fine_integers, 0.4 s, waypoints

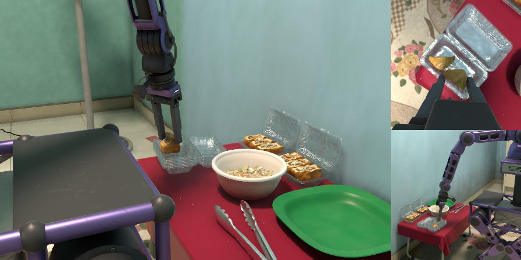R 468 313 86, 15 8 -99, 50 -86 0, 41. Camera 161 -570 434, 37 87 -33, 92 -39 -1
46831,31260,8583,-29832,-8030,-2546,4130

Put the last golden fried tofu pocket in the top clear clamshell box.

47596,30314,5406,-29741,-8117,-2575,4114
